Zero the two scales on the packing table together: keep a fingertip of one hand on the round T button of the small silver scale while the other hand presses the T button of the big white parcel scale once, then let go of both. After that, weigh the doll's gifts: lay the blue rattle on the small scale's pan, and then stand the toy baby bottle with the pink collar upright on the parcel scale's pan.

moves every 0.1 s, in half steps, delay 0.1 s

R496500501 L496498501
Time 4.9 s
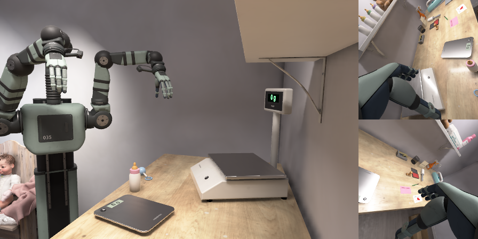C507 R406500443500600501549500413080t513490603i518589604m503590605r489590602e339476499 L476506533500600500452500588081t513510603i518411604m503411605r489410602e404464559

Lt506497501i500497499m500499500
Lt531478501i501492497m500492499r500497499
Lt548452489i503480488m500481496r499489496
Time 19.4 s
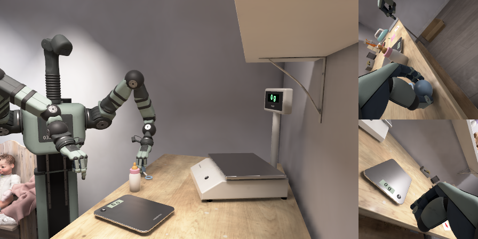C507 R416574452520597484576474440000t518537567i514540605m505537562r491534556e331491469 L453592535500600500515500599034t513486605i520440606m505439606r492466550e441487544

L499398475r500499498e412446490
L502404456t500486497e416458488
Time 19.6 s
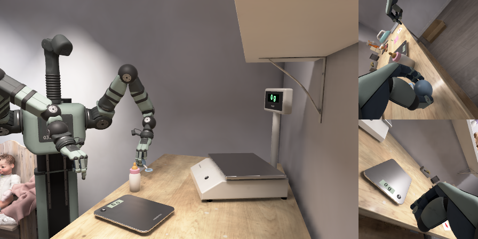C507 R416574452520597484576474440000t518537567i514540605m505537562r491534556e331491469 L453582534500600500515500599034t513486605i520440606m505439606r492466549e433480544

L505416436t500487498
L505436416r500499499
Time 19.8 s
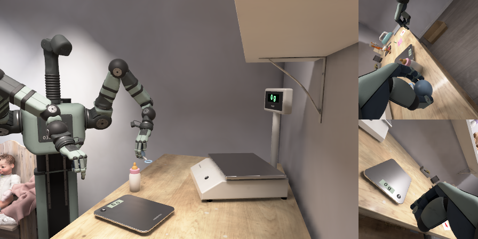C507 R416574452520597484576474440000t518537567i514540605m505537562r491534556e331491469 L453571529501600500515500599034t513486605i520440606m505439606r492465548e423475543

L505456403t501487498
L506476396t501486498
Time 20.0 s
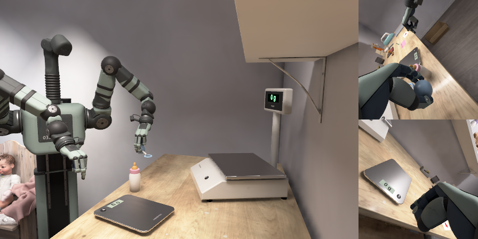C507 R416574452520597484576474440000t518537567i514540605m505537562r491534556e331491469 L454564521500600500515500599034t513486605i520440606m505439606r492465547e416473540

L505492393t501484497i499507498m500509497
L504504391497498499500t501482496
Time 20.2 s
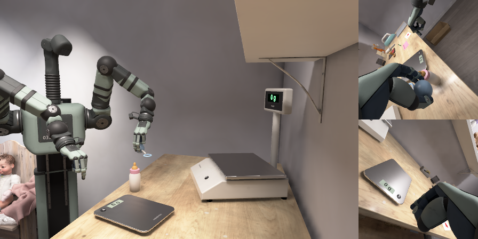C507 R416574452520597484576474440000t518537567i514540605m505537562r491534556e331491469 L455561509500600501515499599034t513486605i520441606m505439606r492464547e413474537

L505514393t501481496i499508498m500510497
L505522395e512540448
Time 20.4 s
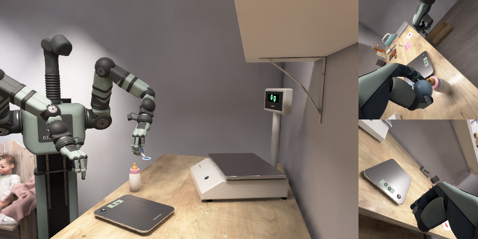C507 R416574452520597484576474440000t518537567i514540605m505537562r491534556e331491469 L456561497500600501515499599033t513486605i520441605m506439605r492464547e412476532

L506530396m499510497
L505538399
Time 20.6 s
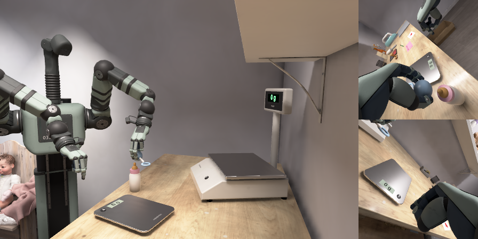C507 R416574452520597484576474440000t518537567i514540605m505537562r491534556e331491469 L456564485500600501515500599033t513486605i521441605m506439605r492464547e413480527

L505542399
L505546403
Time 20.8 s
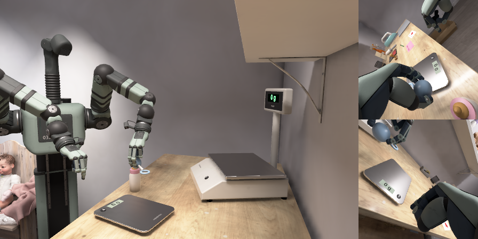C507 R416574452520597484576474440000t518537567i514540605m505537562r491534556e331491469 L457568474500600501515499599033t513486605i521441605m505439605r492464547e415485522

L506552407
L505556416
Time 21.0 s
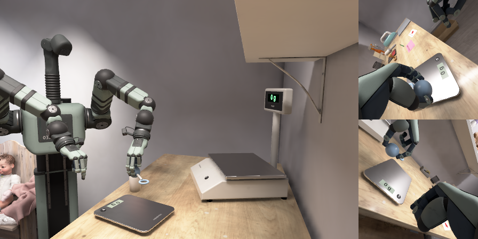C507 R416574452520597484576474440000t518537567i514540605m505537562r491534556e331491469 L458573463500600501515499599033t513486605i521441605m505439605r492464547e418491518

L506556429
L504552455497500499500
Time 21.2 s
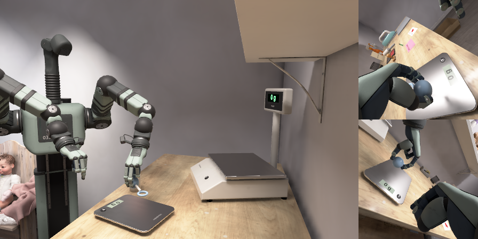C507 R416574452520597484576474440000t518537567i514540605m505537562r491534556e331491469 L458579453500600501515499599033t513486605i521441605m505439605r492464547e421498514

L503546480
L500538496t501484497i499506498m500509497
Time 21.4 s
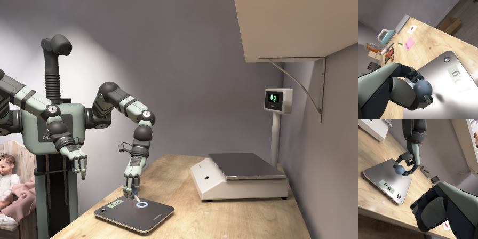C507 R416574452520597484576474440000t518537567i514540605m505537562r491534556e331491469 L459585447500600501515499599033t513486605i521441605m505439605r492464547e423504511

L499530503t501487498i499505499m500508498
L499518503
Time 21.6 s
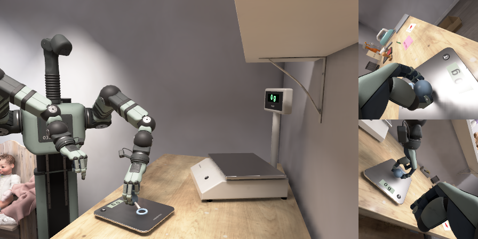C507 R416574452520597484576474440000t518537567i514540605m505537562r491534556e331491469 L459589446500600500515500599033t513486605i521441605m505439605r492464547e424507510

hold
Lt500485497i499506499
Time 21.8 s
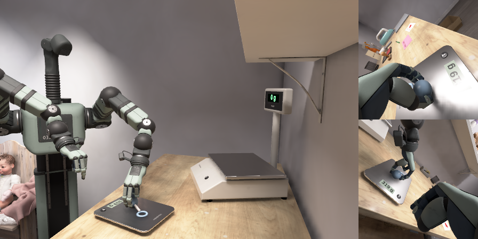C507 R416574452520597484576474440000t518537567i514540605m505537562r491534556e331491469 L459591446500600500515500599034t513486605i520440605m505439605r492464547e425508510

Lt500483497i499507499m500509497
Lt500486498i499506499m500507498
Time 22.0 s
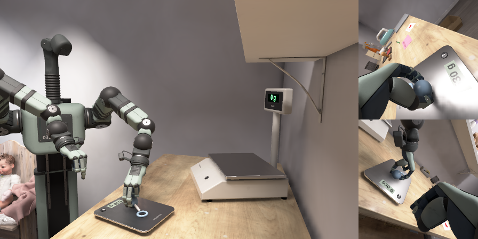C507 R416574452520597484576474440000t518537567i514540605m505537562r491534556e331491469 L459591446500600500515500599034t513486605i520441605m505439605r492464547e425508510

Lt500495500i500502500m500502500
Lt500501500i500499500m500499500
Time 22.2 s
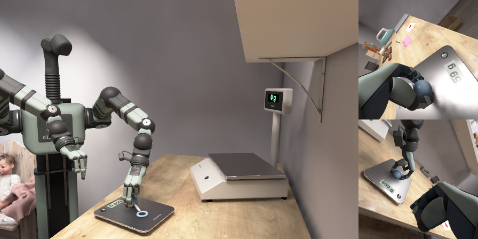C507 R416574452520597484576474440000t518537567i514540605m505537562r491534556e331491469 L459591446500600500515500599033t513486605i520441605m505440605r492464547e425508510

hold
L500504504i500498500m500499500
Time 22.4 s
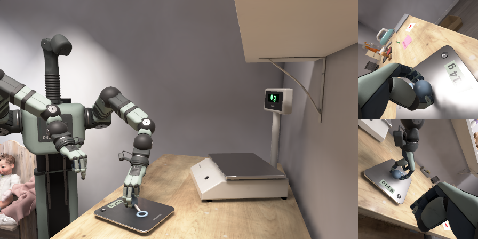C507 R416574452520597484576474440000t518537567i514540605m505537562r491534556e331491469 L459591446500600500515500599035t513488605i520440605m505439606r492464547e425508510

Lt500501500m500499500
Lt500503500i500497500m500497500
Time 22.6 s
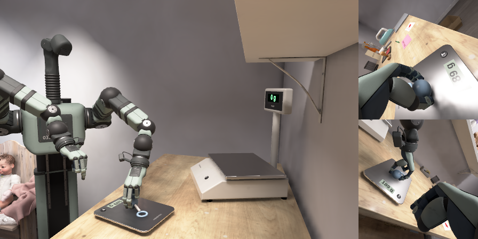C507 R416574452520597484576474440000t518537567i514540605m505537562r491534556e331491469 L459592446500600500515500599037t513488605i520439605m505438605r492464547e425508510

Lt500506500i500492500m500492500r500501502
Lt500506500i500490500m500491500r500502505
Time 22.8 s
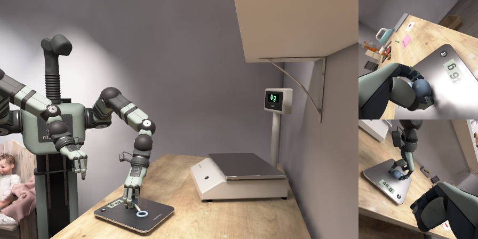C507 R416574452520597484576474440000t518537567i514540605m505537562r491534556e331491469 L459592446500600500515500599039t513489605i520438605m505437605r492464547e425508510

Lt500503500r500502505
Lr500501505
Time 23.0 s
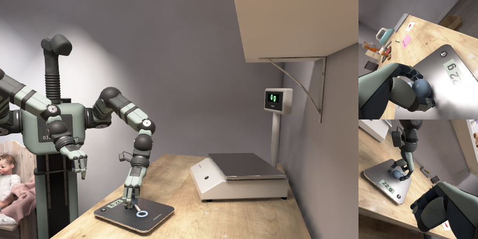C507 R416574452520597484576474440000t518537567i514540605m505537562r491534556e331491469 L459592446500600500515500599049t513493605i520432605m505431605r492465549e425508510

Lt499500500r500500504
L496494501t499501500i500498500m500498500
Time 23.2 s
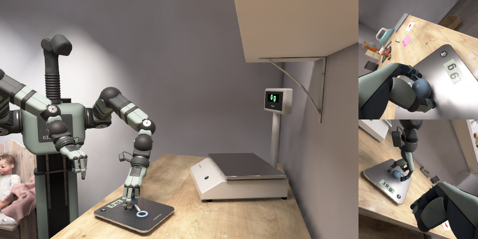C507 R416574452520597484576474440000t518537567i514540605m505537562r491534556e331491469 L459592446500600500515500599053t513494605i520429605m505429605r492466552e425508510

L498468501t500504500i500495500m500495500
L500440504499498503500t500508500i500492500m500492500
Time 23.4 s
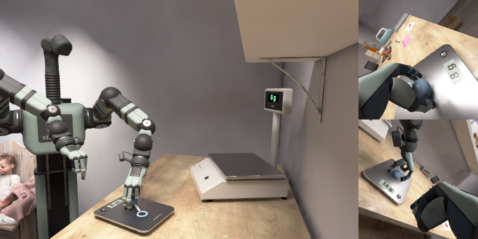C507 R416574452520597484576474440000t518537567i514540605m505537562r491534556e331491469 L459591446500600500515500599054t513494605i520428605m505428605r492466555e425508510

L503434525498492512500i500493500m500493500
L508442548497484520500
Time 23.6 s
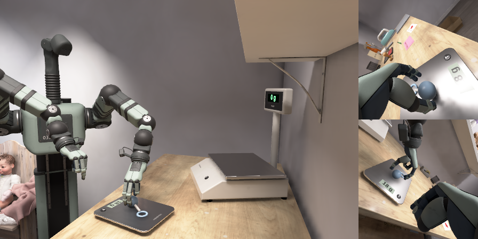C507 R416574452520597484576474440000t518537567i514540605m505537562r491534556e331491469 L459585446500600500514500599062t513498605i520423606m505424605r492466555e424504511

L513456564497482525500
L515466569498480527500
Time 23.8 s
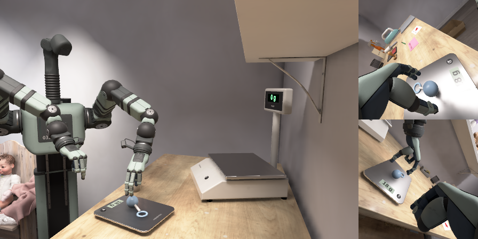C507 R416574452520597484576474440000t518537567i514540605m505537562r491534556e331491469 L460579451492600498509502600069t513502605i520420606m505420605r492466555e426499515

L514474572498480529500
L512474573498480529500e534482542
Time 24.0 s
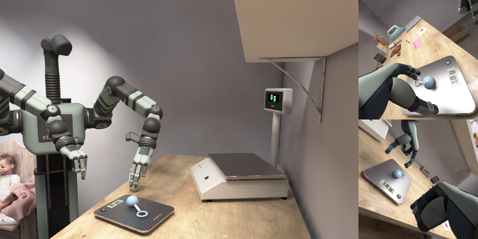C507 R416574452520597484576474440000t518537567i514540605m505537562r491534556e331491469 L462575458482598496501504600070t513502605i520419605m505420605r492466555e429495520

L512476573498480527500e532486543
L512478573496482527500e534488547
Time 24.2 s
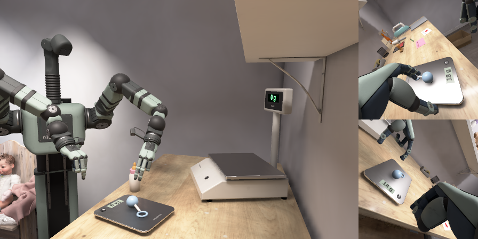C507 R416574452520597484576474440000t518537567i514540605m505537562r491534556e331491469 L463573466472596493492505600070t513502605i520419606m505420605r492466555e432493525

L511482575497482529500
L510484578498480529500
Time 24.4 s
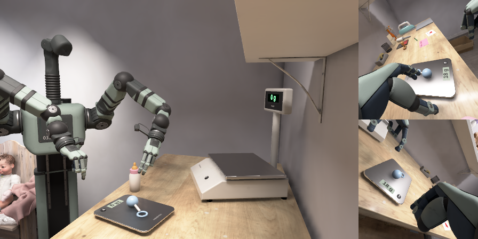C507 R416574452520597484576474440000t518537567i514540605m505537562r491534556e331491469 L464570474463592489485505599070t513502605i520419605m505420605r492466555e435491530

L507488577498480527500
L502492575498482527500
